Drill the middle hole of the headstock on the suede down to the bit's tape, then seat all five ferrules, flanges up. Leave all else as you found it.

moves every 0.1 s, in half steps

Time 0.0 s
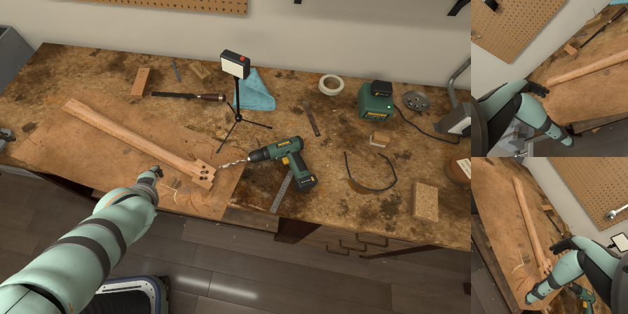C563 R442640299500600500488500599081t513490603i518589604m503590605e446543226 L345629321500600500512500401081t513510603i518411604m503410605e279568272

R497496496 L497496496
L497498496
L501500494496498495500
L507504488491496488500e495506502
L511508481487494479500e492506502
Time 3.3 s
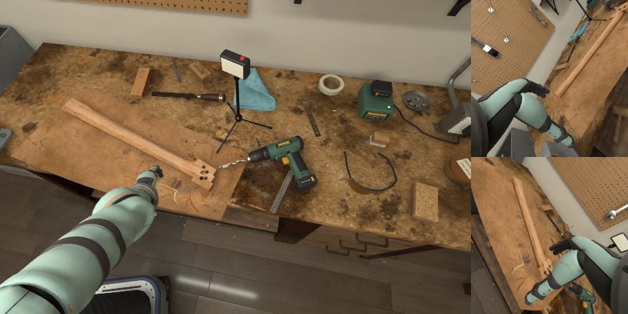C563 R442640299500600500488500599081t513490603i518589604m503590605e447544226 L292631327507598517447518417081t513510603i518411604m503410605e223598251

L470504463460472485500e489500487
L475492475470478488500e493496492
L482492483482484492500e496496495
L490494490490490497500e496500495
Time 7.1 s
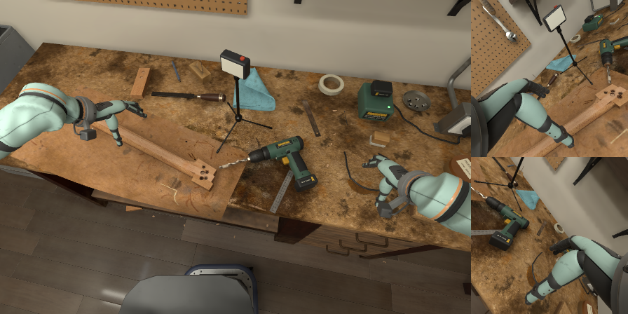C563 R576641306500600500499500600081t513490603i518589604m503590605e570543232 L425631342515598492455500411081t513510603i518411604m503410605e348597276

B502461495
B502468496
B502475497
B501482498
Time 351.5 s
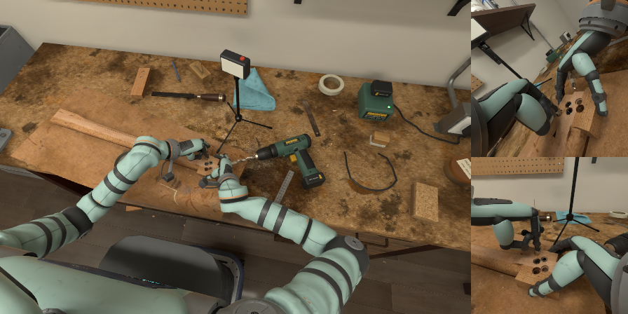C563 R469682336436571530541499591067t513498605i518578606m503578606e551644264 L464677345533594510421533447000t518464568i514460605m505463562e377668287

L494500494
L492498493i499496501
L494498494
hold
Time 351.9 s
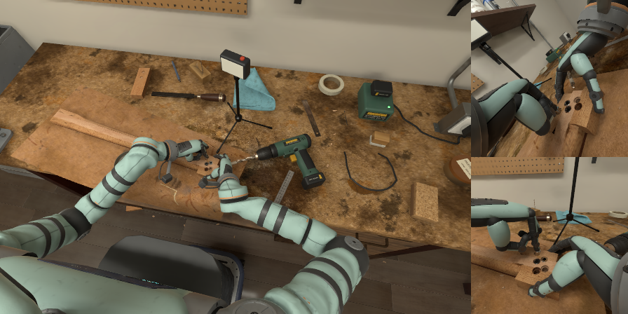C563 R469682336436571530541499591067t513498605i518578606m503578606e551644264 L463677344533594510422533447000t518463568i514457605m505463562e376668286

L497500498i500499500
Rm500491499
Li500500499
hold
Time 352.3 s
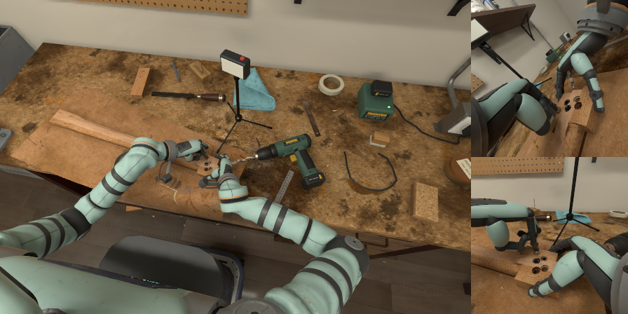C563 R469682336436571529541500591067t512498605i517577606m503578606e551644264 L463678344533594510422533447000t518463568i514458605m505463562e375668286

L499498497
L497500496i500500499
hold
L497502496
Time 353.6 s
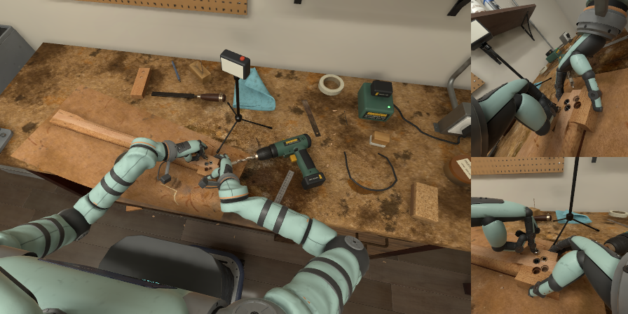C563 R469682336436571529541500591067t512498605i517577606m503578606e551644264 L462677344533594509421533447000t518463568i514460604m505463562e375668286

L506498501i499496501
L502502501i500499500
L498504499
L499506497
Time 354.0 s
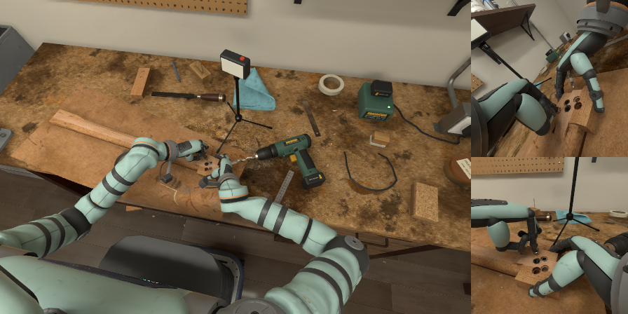C563 R469682336436571529541500591067t513498605i517577606m503577606e551644264 L463678344533594510421533448000t518463568i515461604m505463562e375668286

L499506497i500499500
Li500499500
hold
hold
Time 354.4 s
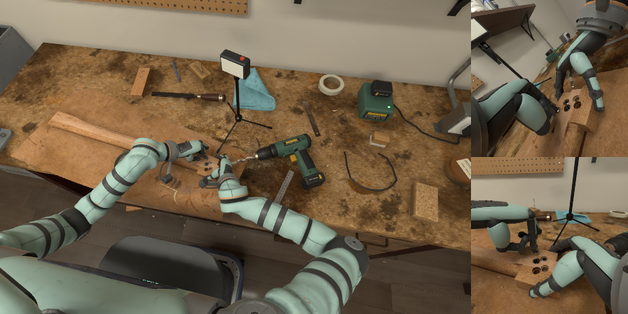C563 R469682336436571529541499591067t511498605i517577606m503578606e550644264 L463678344533594510422533448000t518464568i515461604m505463562e375668286

hold
L501508498
Rt503526500 L501512498
hold
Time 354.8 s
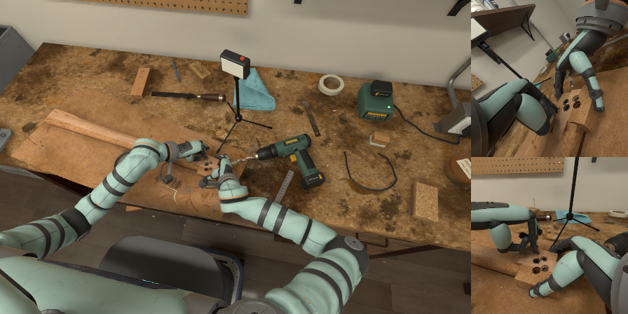C563 R469682336436571529541500591067t511498605i517577606m503577606e550644264 L463679344533594510422533448000t518464568i515462604m505463562e375668286

hold
hold
L501512498i499498501
L501514498
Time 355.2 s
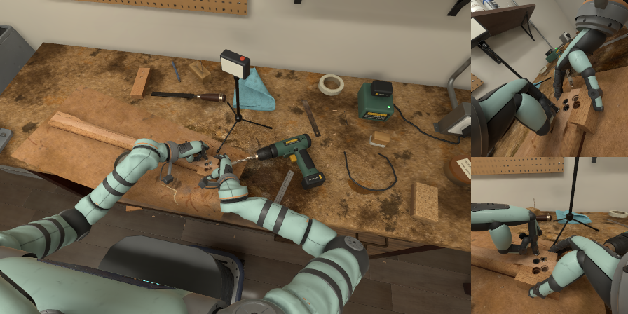C563 R469682336436571529541499591067t511498605i517577606m503577606e550644264 L463679344533594510422533448000t518464568i515462604m505463562e375668286

Li499497501
Li499495501
Li499495501
hold
Rt504526500 L501512498
L501514498i499494501
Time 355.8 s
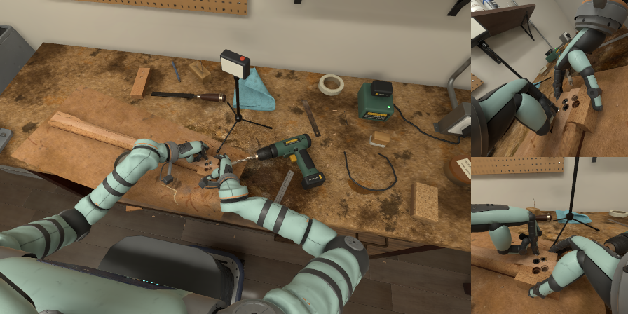C563 R469682336436571529541500591067t512498605i517577606m503577606e551644264 L463679344533594510422533448000t518464568i515461604m505463562e375668286

L501518498
hold
L500516500i499494501
hold
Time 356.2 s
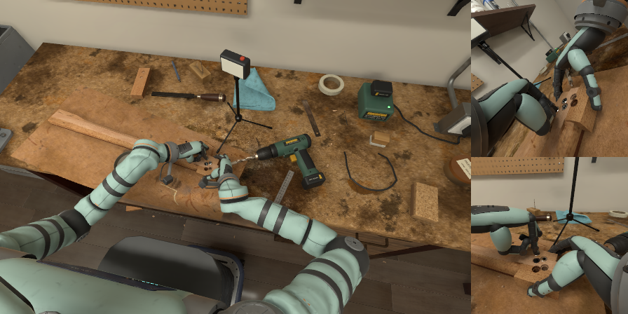C563 R469682336436571529541500591067t514498605i517578606m503577606e551644264 L463679344534594510422534448000t518464568i515460604m505463562e375668286

hold
L503516499
Rt500526500i501482500 L503512499
L502510501i498493501
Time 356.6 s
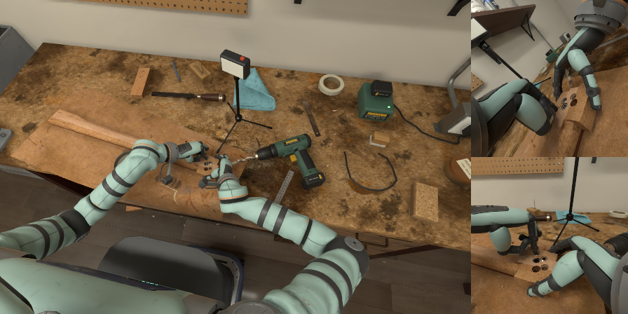C563 R469682336436571529541499591067t514498605i517578606m503577606e551644264 L463679344534594510422534448000t518464568i514460605m505463562e375668286

L502508501i498492501
L501504498
L501502498
Rt499526500 L500500500i498492501
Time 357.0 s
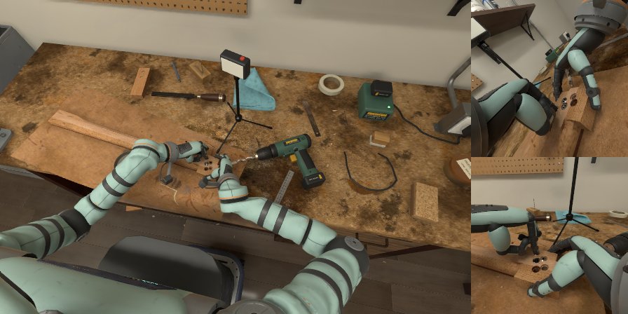C563 R469682336436571530541499591067t514498605i518578606m503577606e551644264 L463679344533594510422533447000t518463568i514459605m505463562e375668286

L500496500
L499490497
L499480497e504500500
L490466497i500501500e502498505
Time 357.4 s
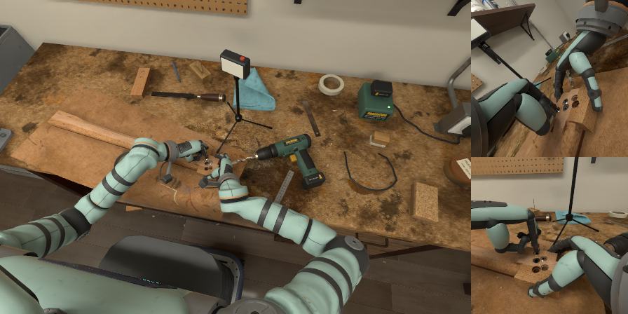C563 R469682336436571530541499591067t513498605i518578606m504577606e551644264 L463677344533594509421533447000t518463568i514455606m505463562e376668286

L479452497i501504499
L459446500
L446446502
L462466502
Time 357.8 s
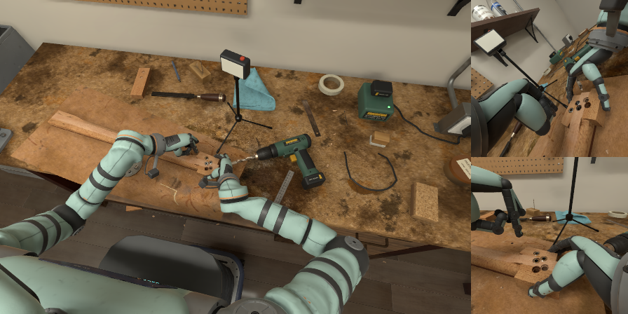C563 R469682336436571530542499591067t513498605i518578606m504578606e550644264 L455667344533594510422533447000t518463568i515459605m505463562e370666289

L487488499i500501500
hold
hold
hold
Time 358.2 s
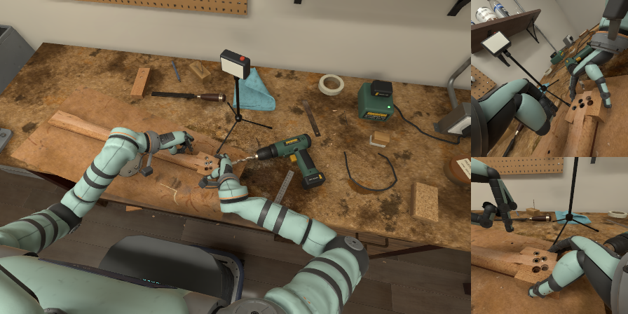C563 R469682336436571530542499591067t512498605i518578606m504578606e550644264 L453665344533594510421533447000t518463568i515460605m505463562e369665290

Lt499499507i499493502
Lt498507525i498477504
Lt496527535i498462501
Lt495543527i499461497
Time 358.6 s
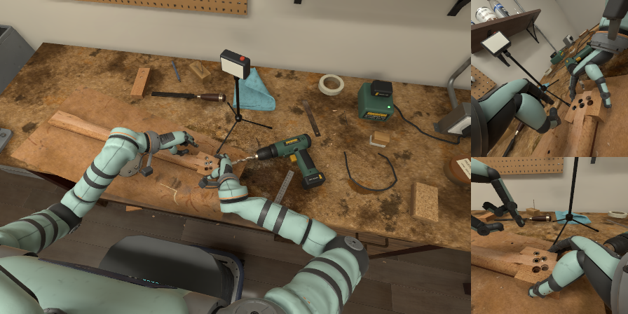C563 R469682336436571530542499591067t512498605i518578606m504578606e550644264 L453665344533594510421533447017t515477599i513432608m505463562e369665290

Lt497539512i500472496
Lt499524500
Lt500510498
hold
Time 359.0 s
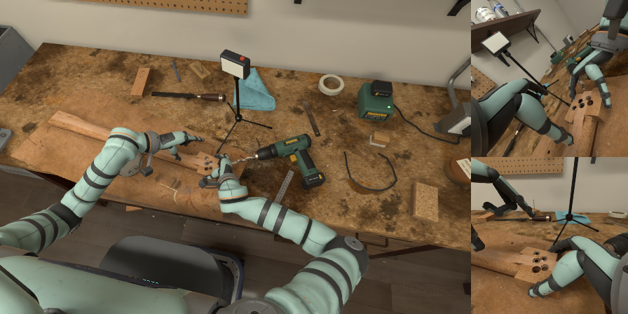C563 R469682336436571530542499591067t512498605i518578606m504578606e550644264 L453665344533594510421533447059t513509603i513411604m505463562e369665290

hold
L477500496504514505500t500492501i500508501
L455504495509526509500t500486501i500514501
L446506495509530509500t500485501i500516501
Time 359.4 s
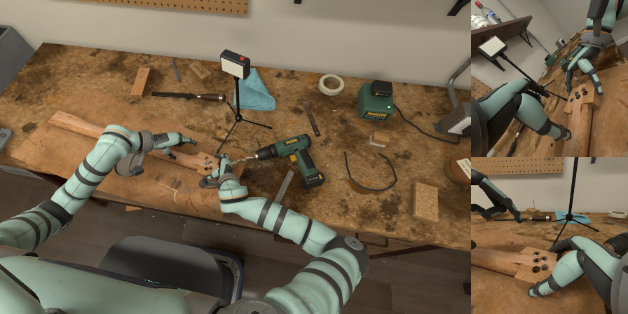C563 R469682336436571530542499591067t512498605i518578606m504578606e550644264 L447666344530595510414531459044t513500604i513422605m505463562e363663291

L444506494509532509500t500487500i500514500e448476507
L445506492510532510500t500487500i500513500
Rt502526500 L447506493509530512500t500487500i500512500
L448506494508530511500t500489500i500512500
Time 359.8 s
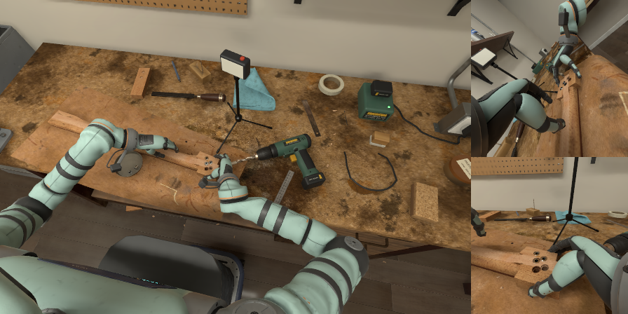C563 R469682336436571530542499591067t513498605i518578606m504578606e550644264 L435668342524597510405526483021t513484605i513438605m505463562e351658292

L448506494508530511500t500491500i500510500
L447506493510530510500t500492500i500505500
L447506493510532510500t500497500i500503500e469480501
L447506493508532511500t499500500i500501500e474480501
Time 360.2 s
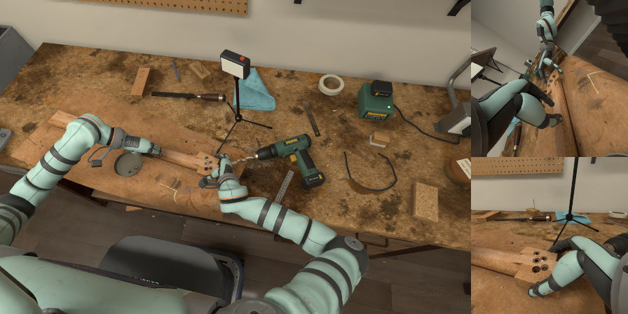C563 R469682336436571530542499591067t513498605i518578606m504578606e551644264 L423670341519597512402518508010t513477605i513446605m505464562e343653292

L448508494508530511500t500490497i501511497m500500499
L448510494508528511500t500498500i500501500m500500501
L451510493508528511500t501492498i501507498m500500499
L454512492510528510500t500503501i499495501m500500501
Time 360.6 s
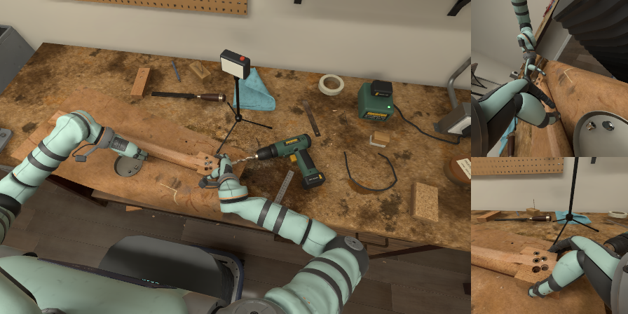C563 R469682336436571530542499591067t513498605i518578606m504578606e551644264 L411673340514598515405509531001t513471603i514452604m505464562e337648292

L454514492509528509500
L453514494508526511500
L457514494509524509500
L473508494504516505500
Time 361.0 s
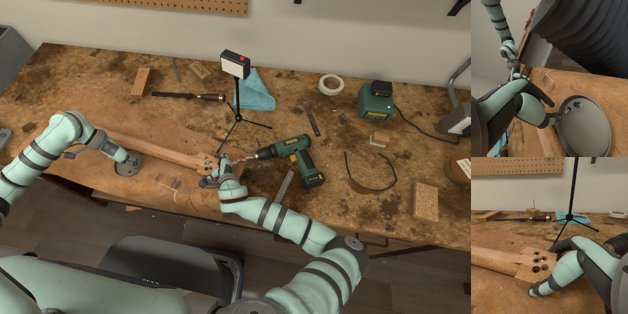C563 R469682336436571530542499591067t513498605i518578606m504578606e551644264 L402677339511598518413501548007t513475604i513447605m505463563e332644290

Lm500500499
hold
hold
hold
L499512497
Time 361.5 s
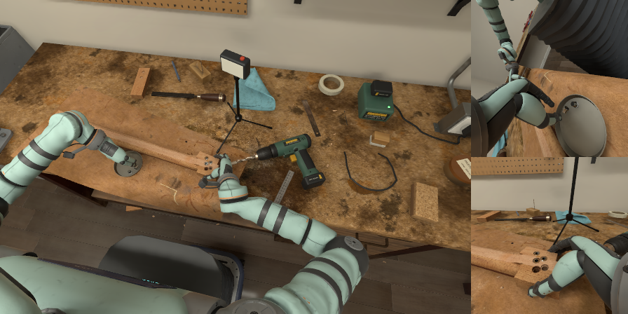C563 R469682336436571530541499591067t513498605i518578606m504578606e550644264 L401677339511598518413501549007t513475604i513447605m505463562e332644290

L498526499
L498524499
L499518497
L499512497
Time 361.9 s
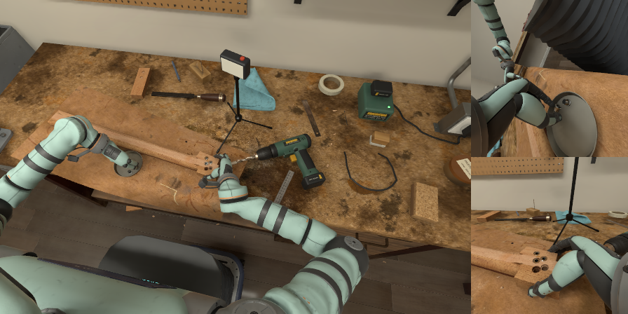C563 R469682336436571530541499591067t513498605i518578606m504578606e551644264 L401683339511598518413501549007t513475604i513447605m505463562e333647289

L498506499
L496502500e504506497
L492500502e504504497
L492498502
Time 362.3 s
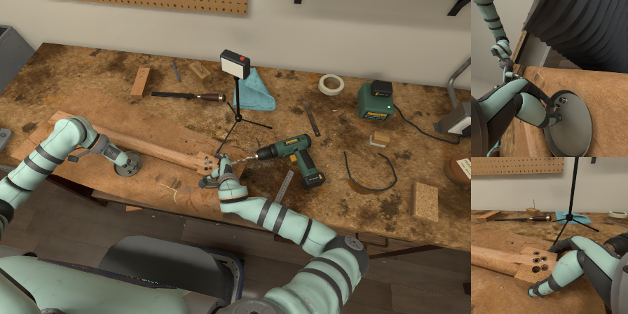C563 R469682336436571530541499591067t513498605i518578606m504578606e550644264 L400684340511598518413501549007t513475604i513447605m505463562e334648288

L492496502
L490496501
L493496501
L496494500
